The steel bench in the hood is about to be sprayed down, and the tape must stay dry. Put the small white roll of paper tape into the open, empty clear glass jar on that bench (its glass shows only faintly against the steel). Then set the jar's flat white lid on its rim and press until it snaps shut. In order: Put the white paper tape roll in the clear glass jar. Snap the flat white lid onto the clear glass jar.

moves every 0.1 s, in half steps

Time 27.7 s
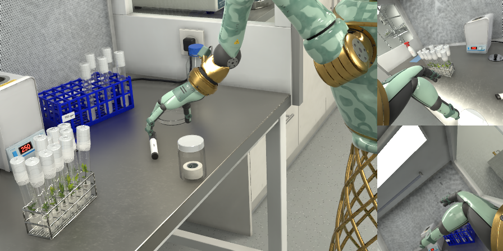C525 R533580640422498437440472575081t513490603i518589604m503590605e634595651 L480635553477591534588504547080t513507604i517414605m503415605e529549530

hold
hold
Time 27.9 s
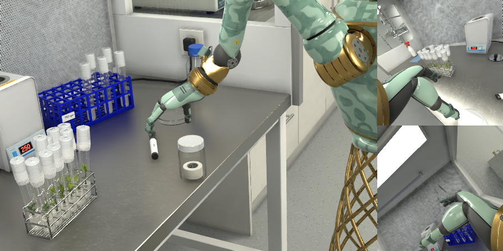C525 R533580640422498437440472575081t513490603i518589604m503590605e634595651 L480635553477591534588504547080t513507604i517414605m503415605e529549530

hold
hold
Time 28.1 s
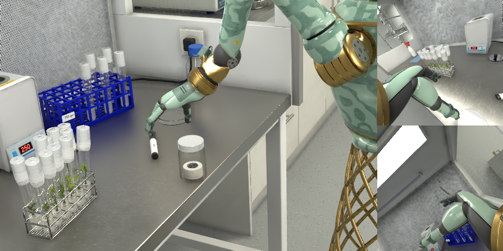C525 R533580640422498437440472575081t513490603i518589604m503590605e634595651 L480635553477591534588504547080t513507604i517414605m503415605e529549530

done
